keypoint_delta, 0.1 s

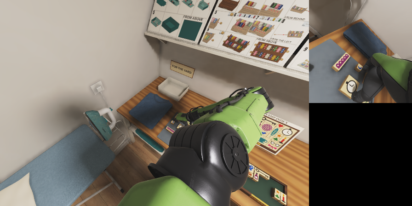R 206 748 441, 19 98 4, -77 13 62, 36, tips 15 12 124, 15 82 125, 7 44 74, -10 40 66. Base. Head -52 49. Camera 828, 0 75 66, 100 0 0

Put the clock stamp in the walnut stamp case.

R502503499502501499495501505t500499500i500501500m500500500r500500499 B500500500 E501500
